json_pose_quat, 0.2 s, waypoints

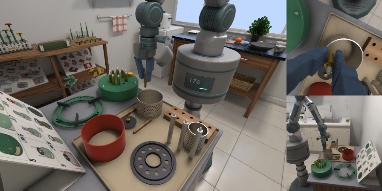R 390 -205 157, 1 2 -100, 18 98 2, 13. Base. Camera 917 19 454, -75 -35 -56, -43 90 2
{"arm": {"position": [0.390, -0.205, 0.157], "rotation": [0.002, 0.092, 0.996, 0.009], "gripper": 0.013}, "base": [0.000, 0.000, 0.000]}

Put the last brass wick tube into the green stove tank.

{"arm": {"position": [0.374, -0.261, 0.156], "rotation": [-0.001, 0.088, 0.996, 0.000], "gripper": 0.008}}
